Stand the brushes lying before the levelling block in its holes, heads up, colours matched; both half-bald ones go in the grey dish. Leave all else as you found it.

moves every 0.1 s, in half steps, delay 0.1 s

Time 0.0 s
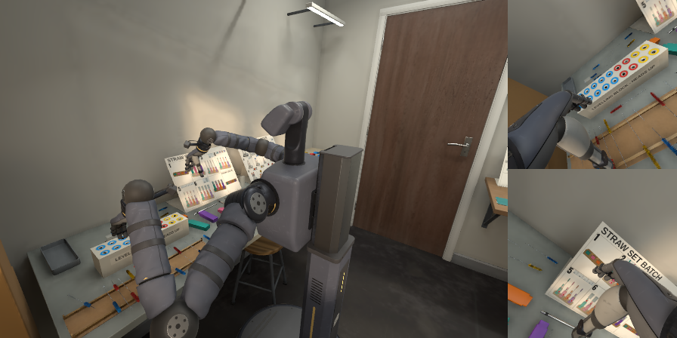C519 R425599521500600500423500564096t515488623i521606624m504606625r487607622l472604602e510573548 L409613401500600500577500436096t515512623i521394624m504394625r487393622l472396602e460617335

hold
R500496500 L500496500
R500490500e500490500 L500490500e500490500
R500478500e500478500 L500480500e500480500
R500468500e500468500 L501470501e503468500
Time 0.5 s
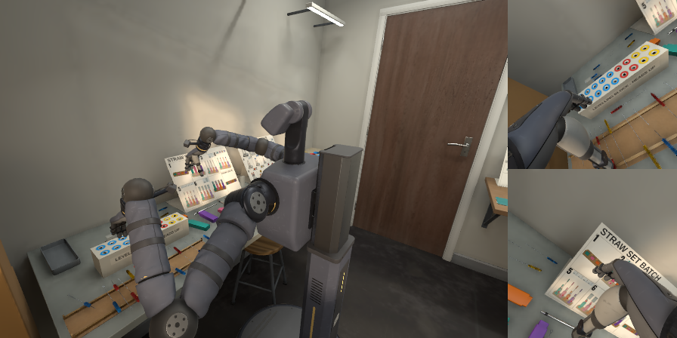C519 R425596521500600500423500564096t515488623i521606624m504606625r487607622l472604602e510571548 L409610401500600500577500436096t515512623i521394624m504394625r487393622l472396602e460615335

R503460500e500460500 L501460501e500460500
R503452500e500456500 L500452500e497454500
R501448501e500452500 L501446499e494452500
R500450500e499452499 L500448500e494452500
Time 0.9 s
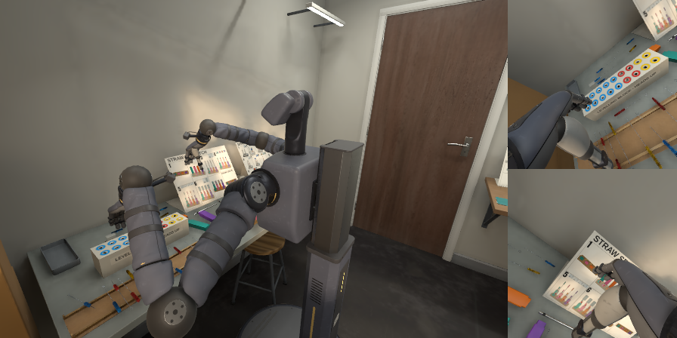C519 R425587521500600500423500564096t515488623i521606624m504606625r487607622l472604602e510561548 L409600401500600500577500436096t515512623i521394624m504394625r487393622l472396602e459605335

R500456500e499456499 L500454500e497456500
R500458500e500460500 L500458500e500460500
R500458500e500458500 L500458500e500458500
R500460500e500458500 L500460500e503460500
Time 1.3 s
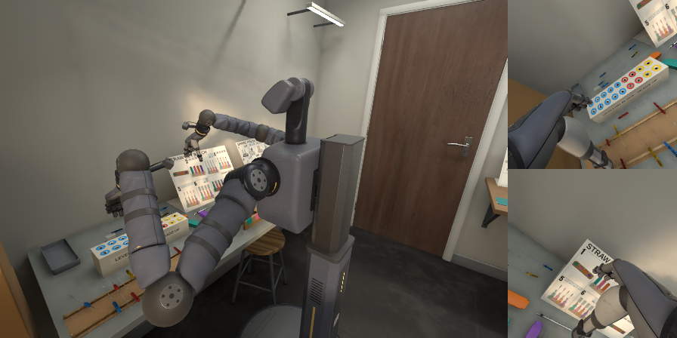C519 R425577521500600500423500564096t515488623i521606624m504606625r487607622l472604602e510552548 L409591401500600500577500436096t515512623i521394624m504394625r487393622l472396602e459596335

R500458500e500458500 L500460500e503458500
R500456500e500456500 L500456500e500456500
R500456500e500456500 L501456501e500456500
R500456500e500456500 L501454501e500456500
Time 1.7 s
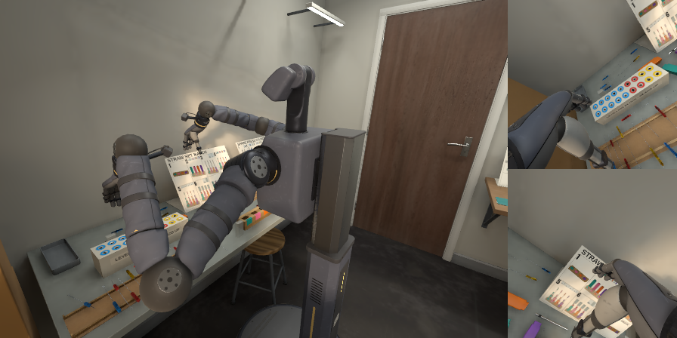C519 R425568521500600500423500564096t515488623i521606624m504606625r487607622l472604602e510543548 L409582401500600500577500436096t515512623i521394624m504394625r487393622l472396602e459586335

R500456500e500456500 L501456499e500456500
R500460500e500460500 L501460499e501460499
R500460500e500462500 L500462500e500462500
R501460501e501460501 L500460500e500460500
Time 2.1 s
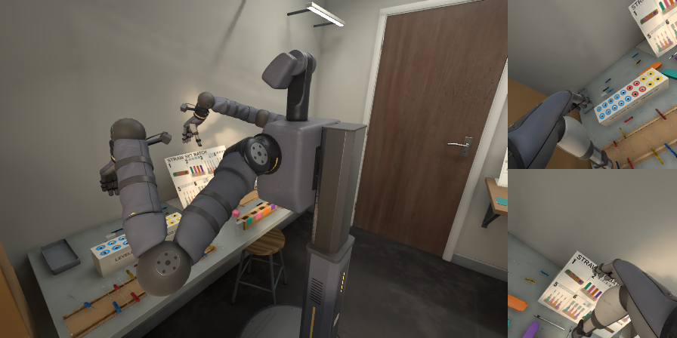C519 R425558521500600500423500564096t515488623i521606624m504606625r487607622l472604602e509534547 L409572401500600500577500436096t515512623i521394624m504394625r487393622l472396602e459578335

R501462501e501460501 L500460500e500460500
R501462499e500462500 L500460500e500460500
R501462499e500462500 L500462500e500462500
R500462500e500462500 L500462500e500462500
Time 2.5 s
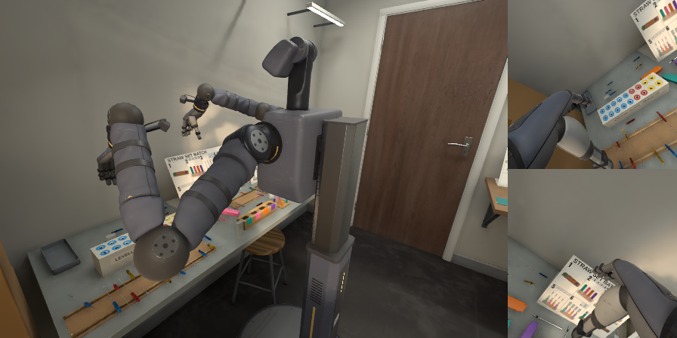C519 R425551521500600500423500564096t515488623i521606624m504606625r487607622l472604602e510525548 L409564401500600500577500436096t515512623i521394624m504394625r487393622l472396602e459569335

R500460500e500462500 L500462500e500462500
R500464500e500464500 L501464501e503464500
R501474501e500468503 L501472501e508468500
R501484501e500480503 L500484500e508480500
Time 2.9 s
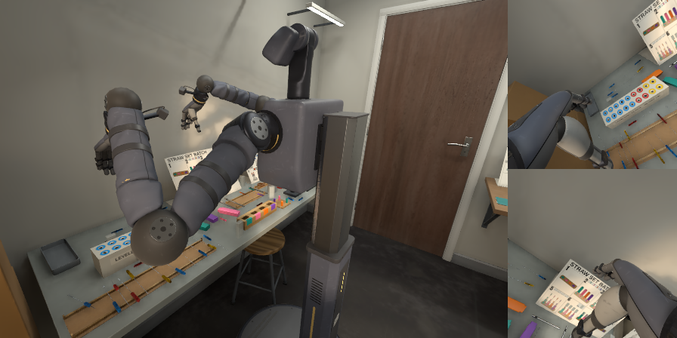C519 R425544521500600500423500564096t515488623i521606624m504606625r487607622l472604602e510518548 L409557401500600500577500436096t515512623i521394624m504394625r487393622l472396602e459561335

hold
hold
hold
hold
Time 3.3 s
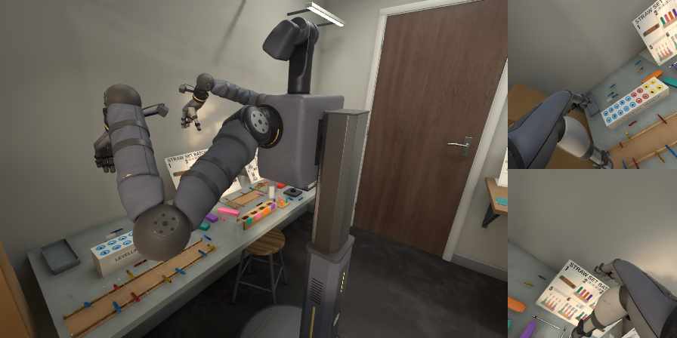C519 R425543521500600500423500564096t515488623i521606624m504606625r487607622l472604602e510517548 L409557401500600500577500436096t515512623i521394624m504394625r487393622l472396602e460561335

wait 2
Li499500500m500510500r500504501
R500500500 Li497500500m500534493r500524499l501512505
Li495500500m501555471r501558481l504543504
Li495500500m502550457r502560455l507563481
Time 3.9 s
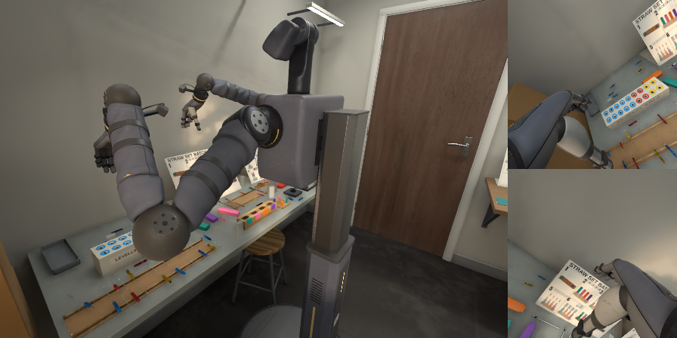C519 R425543521500600500423500564096t515488623i521606624m504606625r487607622l472604602e510517548 L409557401500600500577500436092t515512623i519394624m504416622r487408622l472402606e460561335

Lm502528461r503540449l506551456
Lm501509479l503524456
Lm501502492l500502474
Lm500501494l500500494
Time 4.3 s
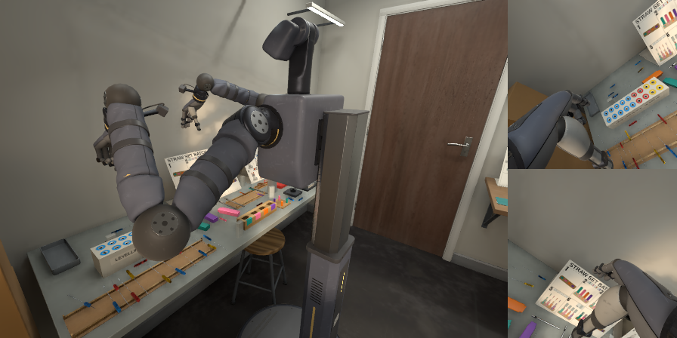C519 R425543521500600500423500564096t515488623i521606624m504606625r487607622l472604602e510517548 L409556401500600500577500436072t515512623i515395624m506456579r490461570l479462565e460561335

Lr500499496l500499497
Lm500500497r500499497
Lr500500498l501500498
Lr500500499l501500499
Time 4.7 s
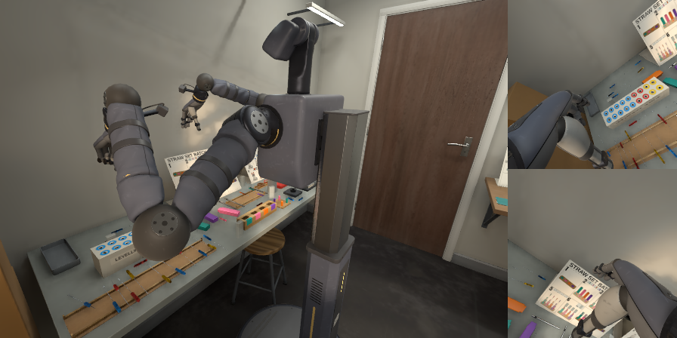C519 R425543521500600500423500564096t515488623i521606624m504606625r487607622l472604602e510517548 L409556401500600500577500436072t515512623i515395624m506457574r490460566l479461560e460561335

hold
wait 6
L496518502t500498500i500504501
L490538505500498500500t500490502i500516502
L483556506499488499500t500488501i500517501
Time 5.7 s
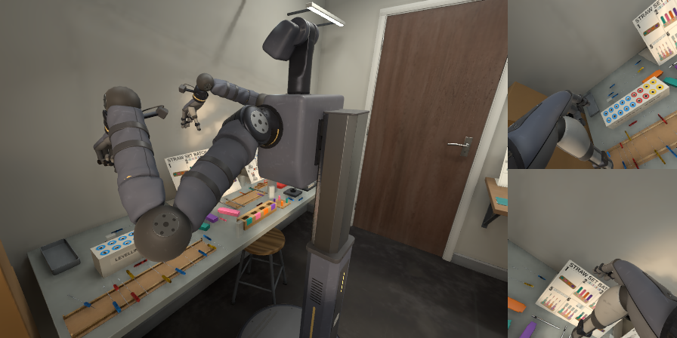C519 R425543521500600500423500564096t515488623i521606624m504606625r487607622l472604602e510517548 L408560402500600500577500436066t515509624i515400625m506457574r490460566l479461560e462562335

L478562506496476499500t500485501i500514501
L479560508496466499500t500489500i500511500
L482552508496458499500t500488500i500512500
L486546506494456497500t500488500i500511500
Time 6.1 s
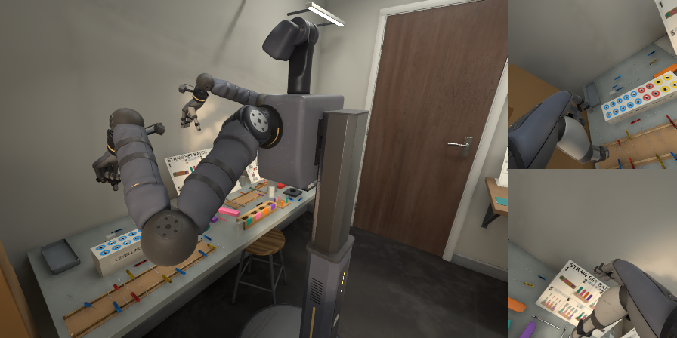C519 R425543521500600500423500564096t515488623i521606624m504606625r487607622l472604602e510517548 L404573403502600498590497456041t515493625i515419626m506457574r490460566l479461560e463562334

L487542505494456497500t500489500i500512500
L487542505494458500500t500490500i500512500
L489544503494458500500t500491500i500513500e473472499
L490544505494458500500t500491500i500506500
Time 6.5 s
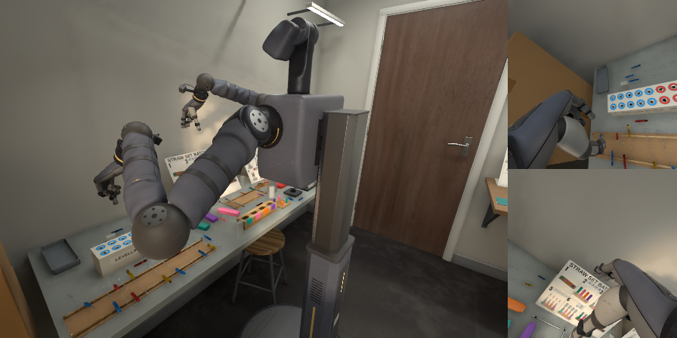C519 R425543521500600500423500564096t515488623i521606624m504606625r487607622l472604602e510517548 L401583404505600495599494486021t515480625i515433626m506457574r490460566l479461560e458558334

L490544505494458500500t500490500i500505500
L489542503494460500500t500497499i501506499
L490542505496462502500t501486496i503517494m500500498r500499498l500500498
L492542503496464502500t500495500i500501500m499500500r500499500l499500500
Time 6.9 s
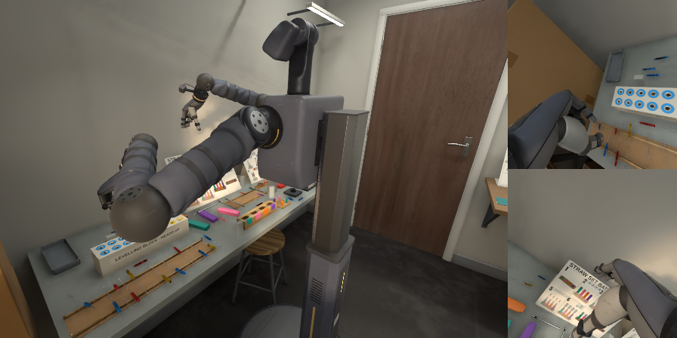C519 R425543521500600500423500564096t515488623i521606624m504606625r487607622l472604602e510517548 L399592404507599492599495516007t515471624i516443624m506457574r490460565l479461559e449550337

L492538503497468500500t501489498i501507498m500500499r500500499l500500499
L493532502499472501500t499504502i498491503m500500501r500500501l500500501
L494528500499476501500t500502501e471478519
L496526499499478501500e485518519
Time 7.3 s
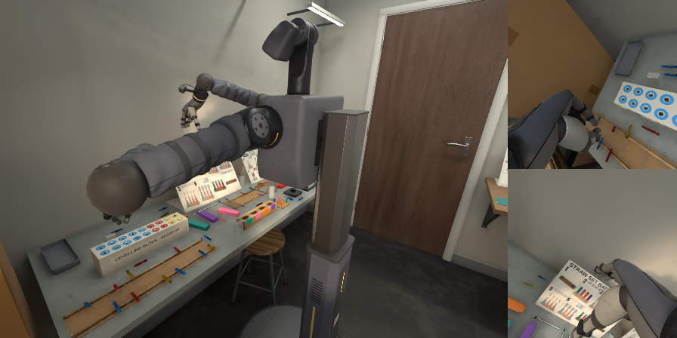C519 R425543521500600500423500564096t515488623i521606624m504606625r487607622l472604602e510517548 L397599405508599492593496537003t515467624i516441625m506457574r490460565l479461559e441541341

L497526503499480501500t500501500e493546519
L496534502499476501500
L493544502499472501500
L493558502499464501500
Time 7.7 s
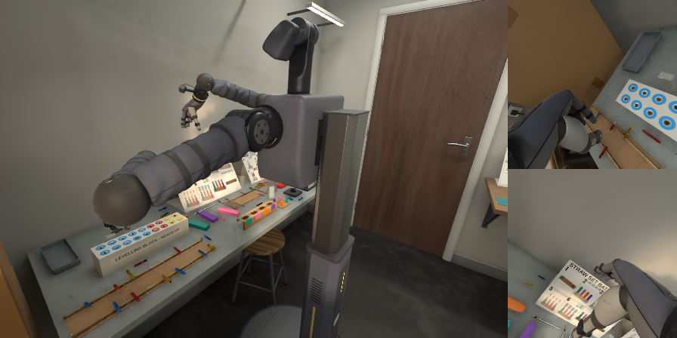C519 R425543521500600500423500564096t515488623i521606624m504606625r487607622l472604602e510517548 L396607405508599493584497553005t515468624i516439625m506456574r490459566l479461559e440554345

L493568504497460503500
L493572504497462503500
L494568503497468503500
L496554502497480503500
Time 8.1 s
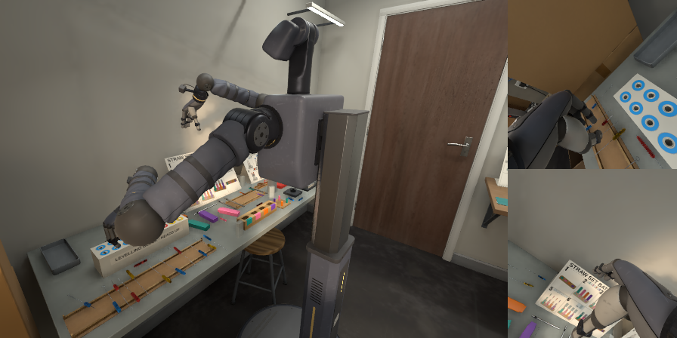C519 R425543521500600500423500564096t515488623i521606624m504606625r487607622l472604602e510517548 L394621406509599493567499574005t515468624i516439625m506456574r490459566l479461559e442570355

L497538500499490501500
L500518500
hold
L500500500
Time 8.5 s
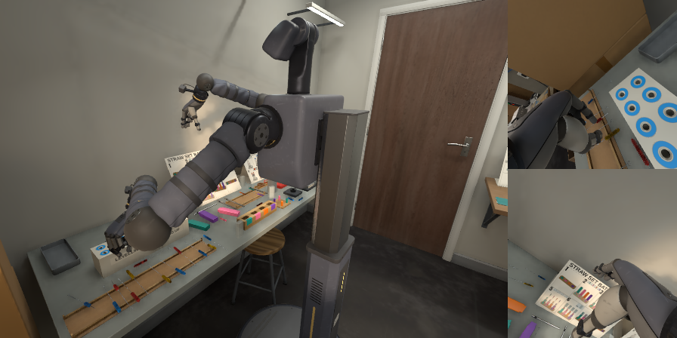C519 R425543521500600500423500564096t515488623i521606624m504606625r487607622l472604602e510517548 L394627406508599493563500577005t515468624i516439625m506456574r490459566l479461559e443573357

hold
L500504500
L500528500500498500500
L500554500
L500568500500498500500
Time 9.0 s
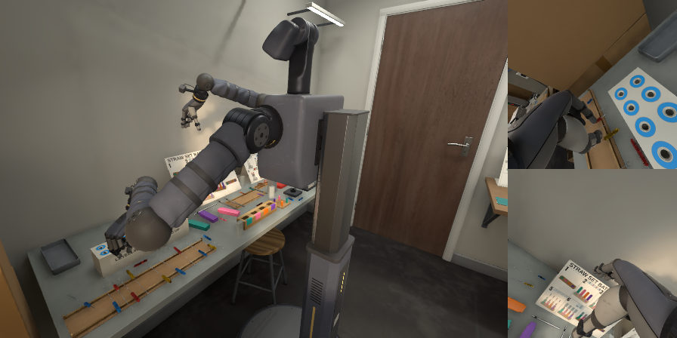C519 R425543521500600500423500564096t515488623i521606624m504606625r487607622l472604602e510517548 L394631406508599493563500578005t515468624i516439625m506456574r490459566l479461559e444576358

L499566499e509520514
L500556500501498501500e506516511
L500542500
L501528501
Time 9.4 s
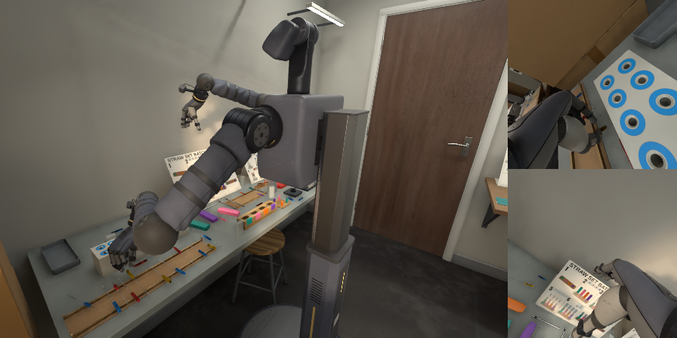C519 R425543521500600500423500564096t515488623i521606624m504606625r487607622l472604602e510517548 L393644406508599494562500579005t515468624i516439625m506456574r490459566l479461559e446580361

L500516500
hold
L500502500
hold
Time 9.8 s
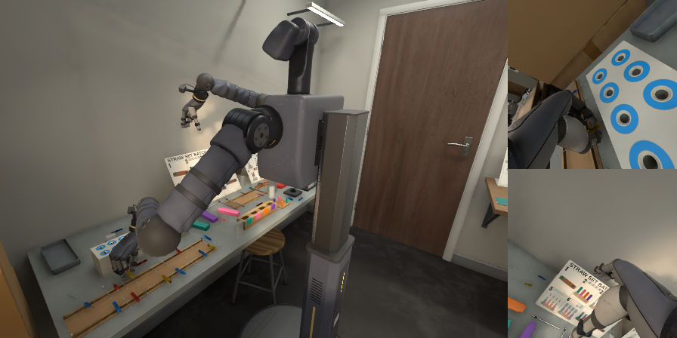C519 R425543521500600500423500564096t515488623i521606624m504606625r487607622l472604602e510517548 L393647406508599494562500579005t515468624i516439625m506456574r490459566l479461559e446580361

hold
L501480499
L503462500
L500454500
L500454500
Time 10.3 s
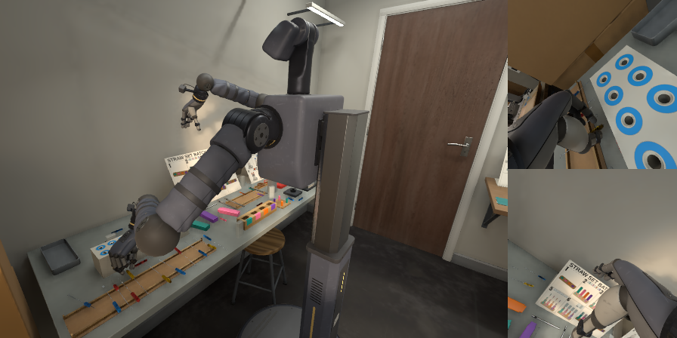C519 R425543521500600500423500564096t515488623i521606624m504606625r487607622l472604602e510517548 L394642406508600494562500579005t515468624i516439625m506456574r490459566l479461559e445578359

L500454500
L500454500
L500454500
L500458500
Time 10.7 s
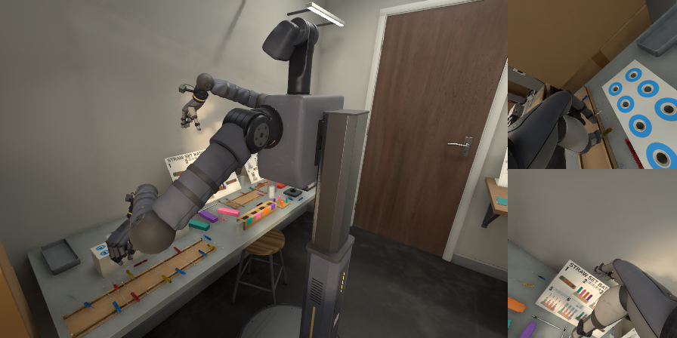C519 R425543521500600500423500564096t515488623i521606624m504606625r487607622l472604602e510517548 L394632406508600494562500579005t515468624i516439625m506456574r490459566l479461559e444575358

L500474500
hold
hold
hold
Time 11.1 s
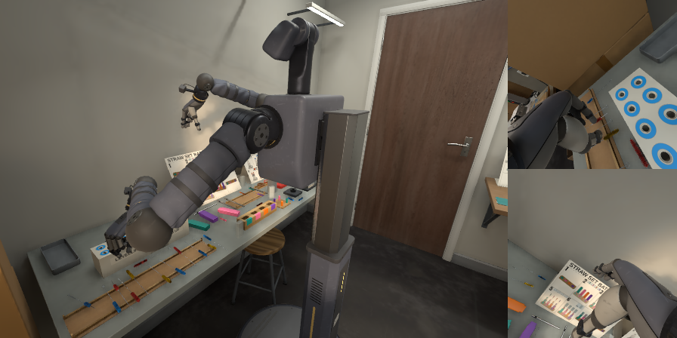C519 R425543521500600500423500564096t515488623i521606624m504606625r487607622l472604602e510517548 L394628406508599494562500579005t515468624i516439625m506456574r490459566l479461559e443574357

L500526500
L501554501e505514510
L501566501
L499562501
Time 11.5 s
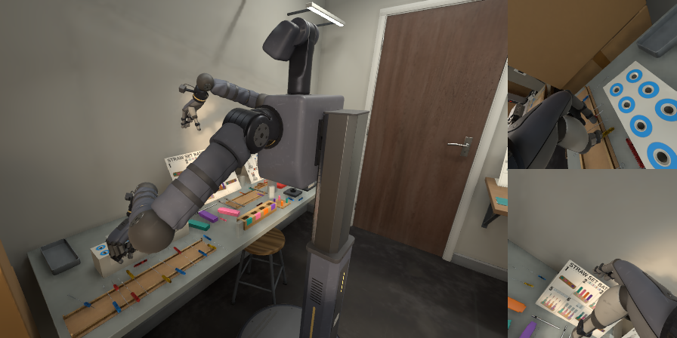C519 R425543521500600500423500564096t515488623i521606624m504606625r487607622l472604602e510517548 L393638406508599494562500579005t515468624i516439625m506456574r490459566l479461559e444577359

L501552501
L500540500
L501528499
L501518499
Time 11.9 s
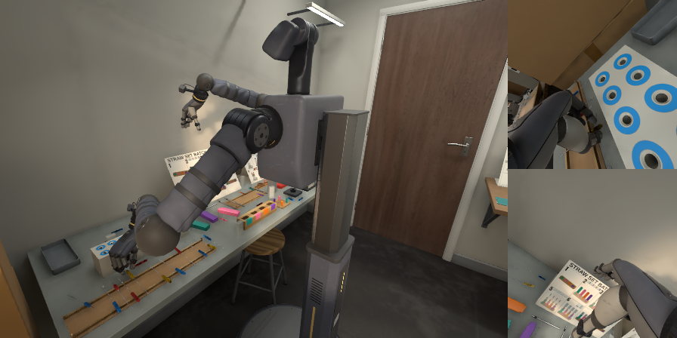C519 R425543521500600500423500564096t515488623i521606624m504606625r487607622l472604602e510517548 L394646406508599494562500579005t515468624i516439625m506456574r490459566l479461559e446580361

hold
hold
hold
L500480500
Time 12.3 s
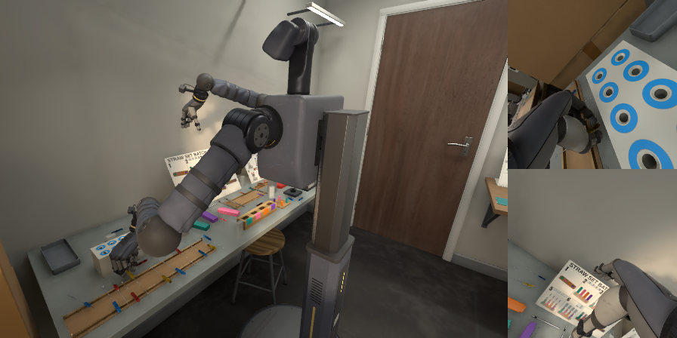C519 R425543521500600500423500564096t515488623i521606624m504606625r487607622l472604602e510517548 L394647406508599494562500579005t515468624i516439625m506456574r490459566l479461559e446581361

L500462500
L500454500
L500454500
L500454500
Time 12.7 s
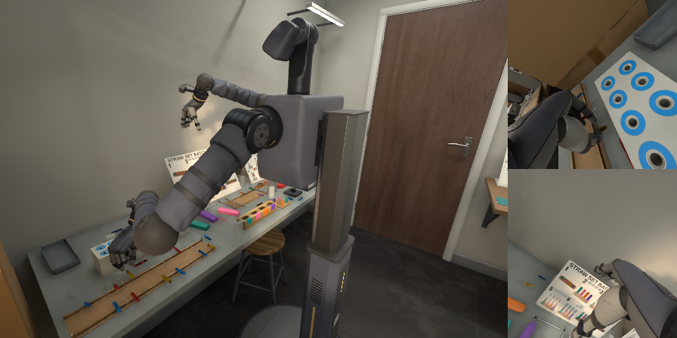C519 R425543521500600500423500564096t515488623i521606624m504606625r487607622l472604602e510517548 L394638406508600494562500579005t515468624i516439625m506456574r490459566l479461559e445578359

L500456500
L500454500
L501458501e487480493
L500474500
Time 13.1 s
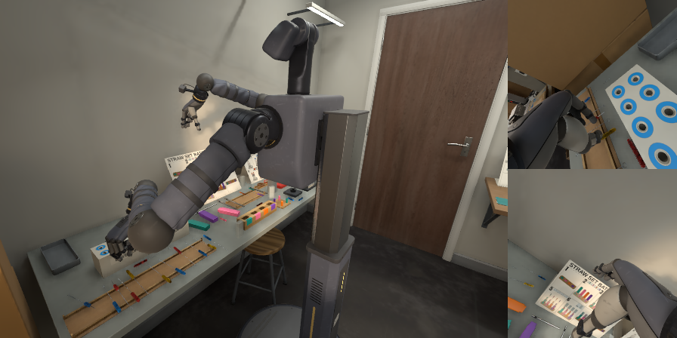C519 R425543521500600500423500564096t515488623i521606624m504606625r487607622l472604602e510517548 L394628406508600494562500579005t515468624i516439625m506456574r490459566l479461559e443574357

L500490500
hold
hold
L500528500
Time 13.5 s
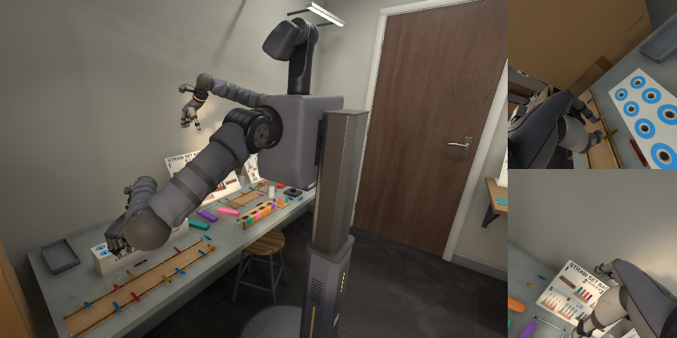C519 R425543521500600500423500564096t515488623i521606624m504606625r487607622l472604602e510517548 L394627406508599494562500579005t515468624i516439625m506456574r490459566l479461559e443573357

L500554500
L503566500
L501562499
L500554500
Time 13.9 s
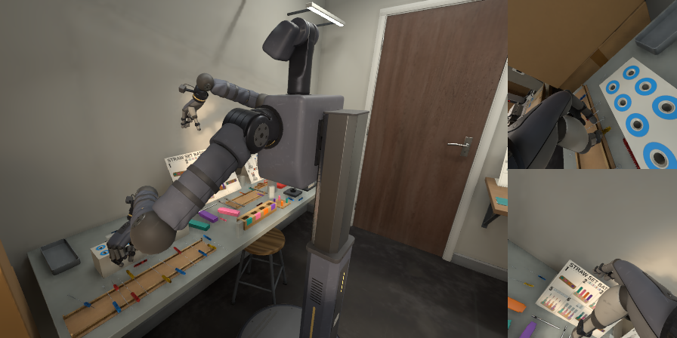C519 R425543521500600500423500564096t515488623i521606624m504606625r487607622l472604602e510517548 L394640406508599494562500579005t515468624i516439625m506456574r490459566l479461559e445578360

L500540500
L501528501
L501518499
hold
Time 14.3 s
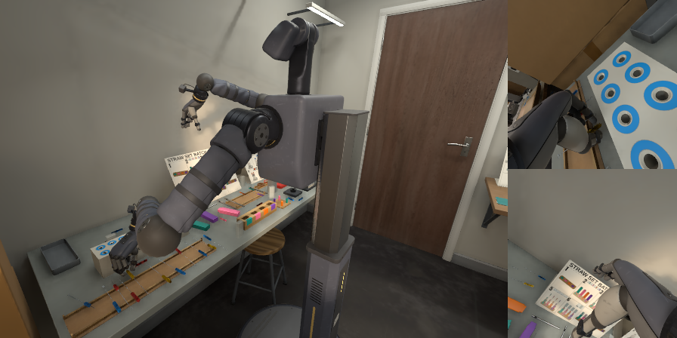C519 R425543521500600500423500564096t515488623i521606624m504606625r487607622l472604602e510517548 L394647406508599494562500579005t515468624i516439625m506456574r490459566l479461559e446581361

L500502500
hold
hold
L500480500
L500460500
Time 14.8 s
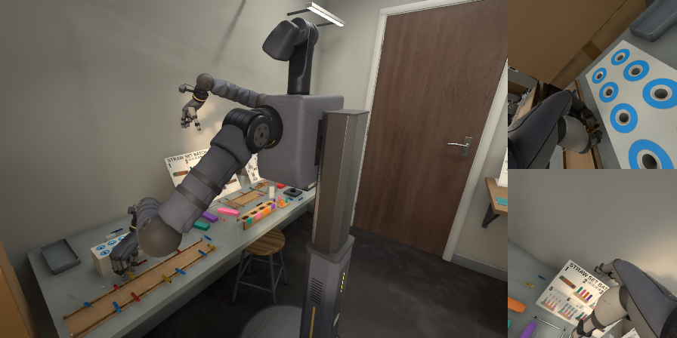C519 R425543521500600500423500564096t515488623i521606624m504606625r487607622l472604602e510517548 L394646406508599494562500579005t515468624i516439625m506456574r490459566l479461559e446581361

L500452500
L501454499
L500456500e487480490
L500456500
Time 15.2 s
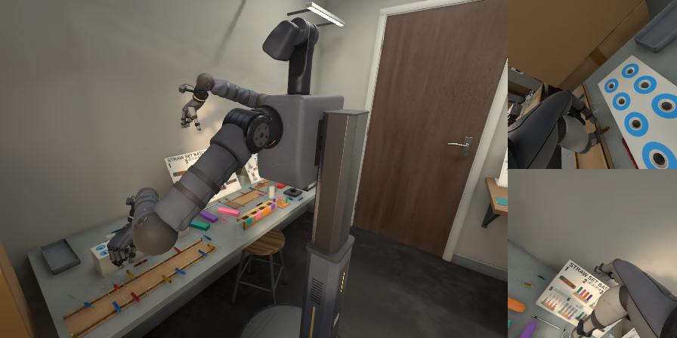C519 R425543521500600500423500564096t515488623i521606624m504606625r487607622l472604602e510517548 L394636406508600494562500579005t515468624i516439625m506456574r490459566l479461559e444577359

L500454500
L500456500
L500472500
hold
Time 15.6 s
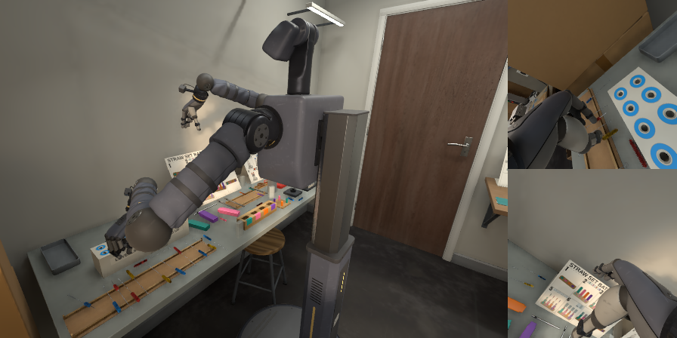C519 R425543521500600500423500564096t515488623i521606624m504606625r487607622l472604602e510517548 L394628406508600494562500579005t515468624i516439625m506456574r490459566l479461559e443574357

hold
hold
L499528501
L500554503
L501566501
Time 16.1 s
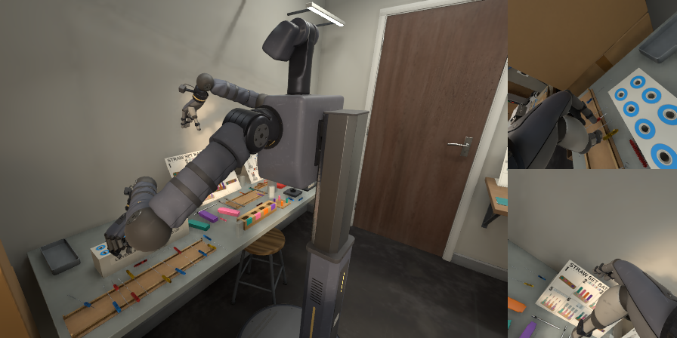C519 R425543521500600500423500564096t515488623i521606624m504606625r487607622l472604602e510517548 L394633406508599494562500579005t515468624i516439625m506456574r490459566l479461559e444576358

L500562500
L500554500
L501542501
L501526499
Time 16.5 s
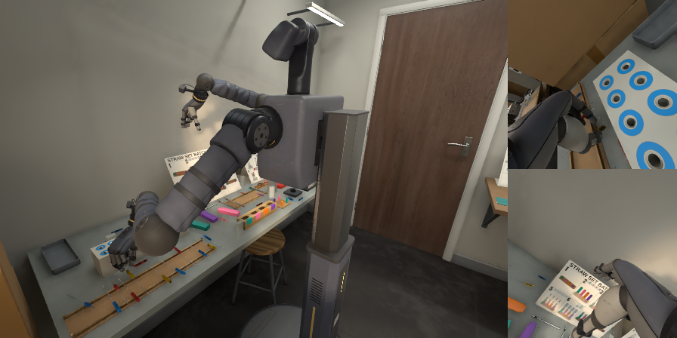C519 R425543521500600500423500564096t515488623i521606624m504606625r487607622l472604602e510517548 L393644406508599494562500579005t515468624i516439625m506456574r490459566l479461559e446581361

L501516499
hold
hold
L500500500
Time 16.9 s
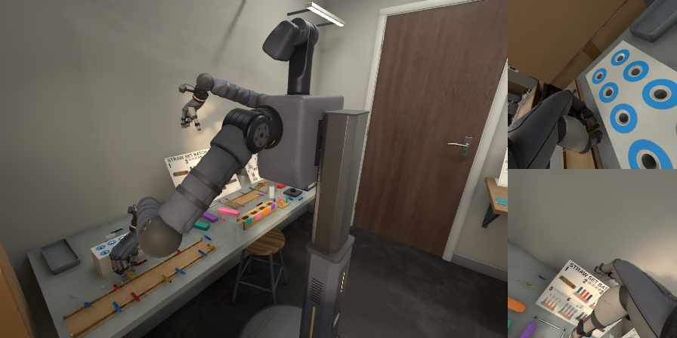C519 R425543521500600500423500564096t515488623i521606624m504606625r487607622l472604602e510517548 L393647406508599494562500579005t515468624i516439625m506456574r490459566l479461559e447581361

hold
L500498500
L500480500e491486495
L500462500
L500454500
L500454500
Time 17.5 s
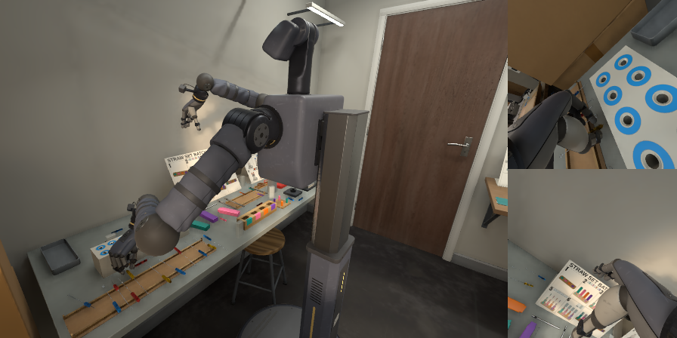C519 R425543521500600500423500564096t515488623i521606624m504606625r487607622l472604602e510517548 L393642406508599494562500579005t515468624i516439625m506456574r490459566l479461559e445578360

L501454501
L500454500
L500456500
L500458500
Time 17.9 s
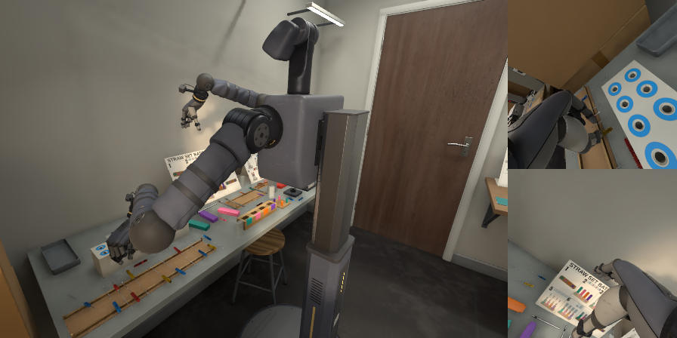C519 R425543521500600500423500564096t515488623i521606624m504606625r487607622l472604602e510517548 L394632406508600494562500579005t515468624i516439625m506456574r490459566l479461559e444575358

L500472500
hold
hold
hold
